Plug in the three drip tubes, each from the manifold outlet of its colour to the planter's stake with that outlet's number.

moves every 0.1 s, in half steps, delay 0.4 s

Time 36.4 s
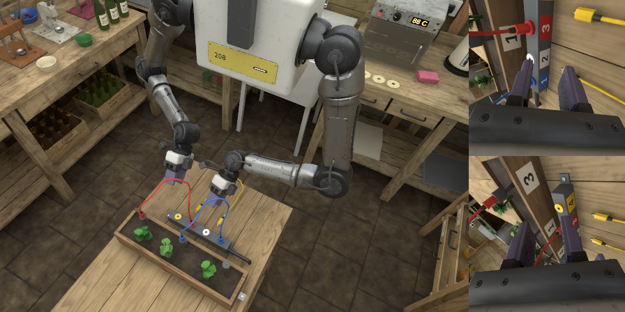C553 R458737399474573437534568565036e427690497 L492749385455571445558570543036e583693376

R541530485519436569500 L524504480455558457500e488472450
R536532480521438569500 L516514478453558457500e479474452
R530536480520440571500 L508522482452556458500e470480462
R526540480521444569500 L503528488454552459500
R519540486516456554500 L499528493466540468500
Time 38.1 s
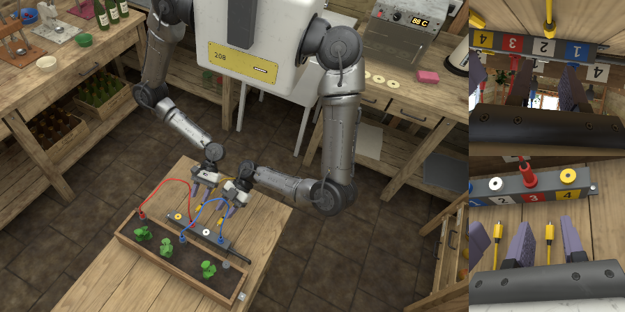C553 R476755392467560427409499541036e431696471 L499755378447562442574500433036e575684357

R499538491501498498500 L493540495499496502500
R500534496501498498464 L494534498500496500464
R501524498 L496524498
R501514498 L498514499
L503506499
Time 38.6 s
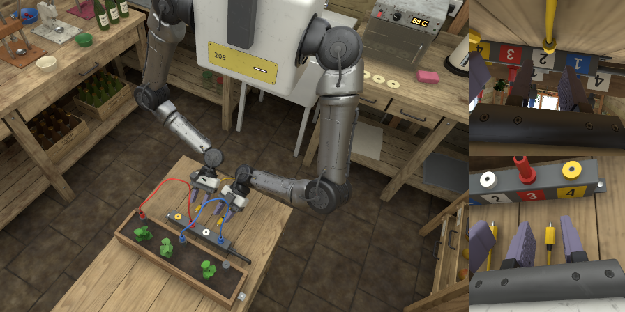C553 R476763389468560427408500540036e433698468 L497763376448561441575500434036e571687362

R500502500
hold
hold
R500500500502500501500
hold
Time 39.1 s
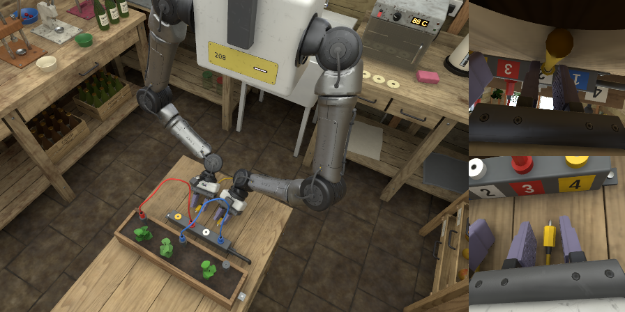C553 R476767389470561427408501539024e435698467 L496768376449561440576500435015e570688364

hold
hold
R499494502 L502488501
R498486504499500497500 L506474500500498500500e506490485
R498476506498504495500 L516458498503494503500e520484478
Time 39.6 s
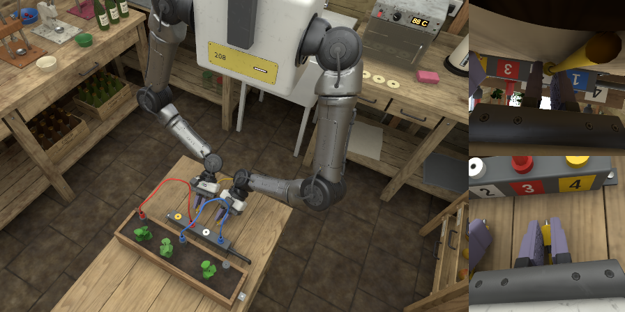C553 R476767389469561427408500539013e435698467 L496768376449561440576500435014e570688364

R497470507495512487500 L523450497511488511500e536482476
R499466508489530465500 L530446491526472526500
R498466510484548446500e498498536 L532448490541454541500
R495468511480558433500 L534450486549442549500
R497468512477564430500 L535452484552438552500
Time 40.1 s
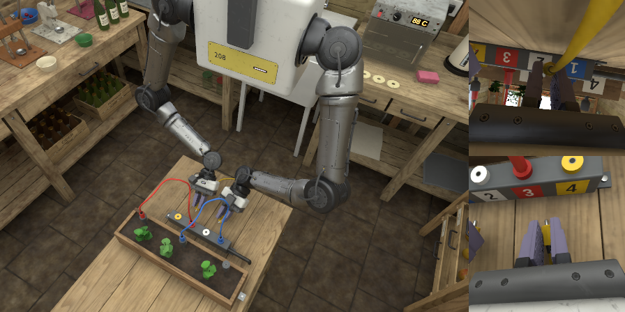C553 R475763390470561427410505542013e433697469 L499760376449562440579505439014e574685360

R495468511477566430500 L536452480554436553500
R496468509476566432500 L538456477553436550500
R492468510476568432500 L534458471553434550500e567478511
R490468509478570432500 L533458468551434549500e562476508
R487470505477570434500 L531460463551432549500e556476510
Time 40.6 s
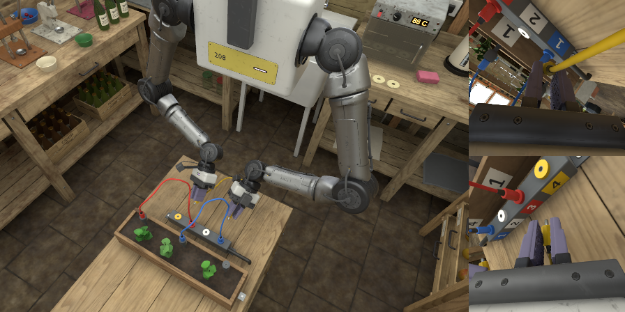C553 R474754393471567432460556572013e435697481 L508746372452566443583556495014e595682361

R484472502477572434500 L527464457549430549500e552478511
R479480493479572435500 L518468451550430547500
R474488485479572437500 L511472448550430547500
R475496477478574439500 L502476444548428546500
R480504476480576440500 L493482443547428543500
